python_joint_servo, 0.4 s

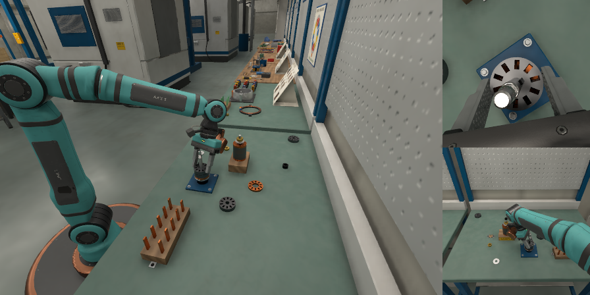R joints -41 -1 112 -16 89 -37, 472 272 82, -7 -42 -90, -99 17 0, 59. Camera 829 -254 555, -38 76 -52, 90 43 -3
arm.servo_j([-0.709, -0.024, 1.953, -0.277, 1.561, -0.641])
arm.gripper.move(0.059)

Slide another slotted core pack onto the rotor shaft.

arm.servo_j([-0.709, -0.024, 1.952, -0.278, 1.562, -0.641])
arm.gripper.move(0.080)
